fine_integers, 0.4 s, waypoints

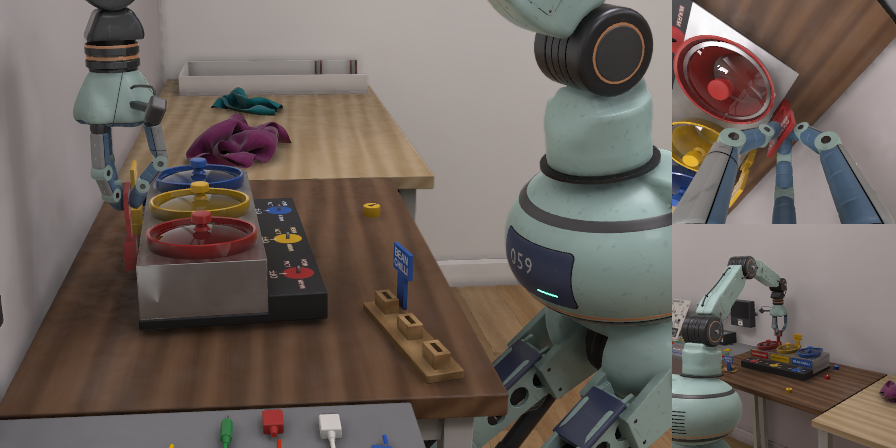R 598 -63 147, 0 2 -100, 96 -27 0, 0, tips 0 -11 146, 5 4 146, -5 4 146. Base. Camera 833 955 456, -43 -85 -32, -89 45 0
59829,-6336,14736,-24950,-18845,-216,18,0,-1143,14607,501,393,14603,-536,363,14605,0,0,0

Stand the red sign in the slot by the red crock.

59844,-6333,13818,-24956,-18849,-226,1983,0,940,13403,-2014,-1154,12540,1845,-1030,12549,-6,0,-1
